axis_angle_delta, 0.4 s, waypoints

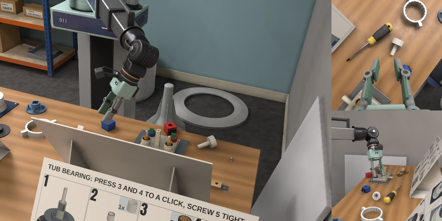R 626 339 103, 27 -41 -87, -76 -65 7, 34. Base. Camera 1582 765 752, -83 -20 -51, -28 96 8

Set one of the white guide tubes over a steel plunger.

position: 0.5 -5.1 -3.3; rotation: -0.30 -0.31 -0.90 28.1
base: 0.0 0.0 0.0
